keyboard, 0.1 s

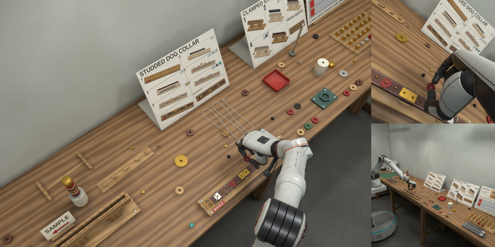R 254 1290 645, -7 100 4, -65 -7 76, 8, tips 24 45 155, 25 84 157, 9 64 89, -14 61 79, -31 59 72. Base. Camera 1361, 0 85 53, 100 0 0

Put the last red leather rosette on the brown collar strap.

> d12 f6 w1 x8
